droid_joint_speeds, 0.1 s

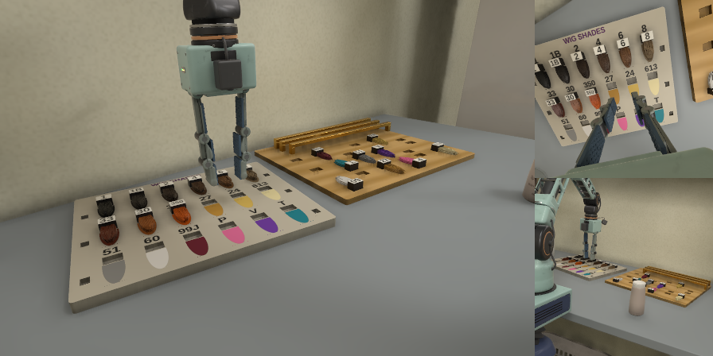R joints -20 39 -5 81 4 60 24, 582 159 83, 1 0 -100, -18 -98 0, 36. Torso joints 352. Base. Camera 156 405 275, 73 -56 -40, -62 -78 -4

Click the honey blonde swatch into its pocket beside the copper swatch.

[0.29, -0.35, -0.04, 0.63, 0.00, -0.27, -0.35, 0.74, 0.000, 0.000, 0.000, 0.00]
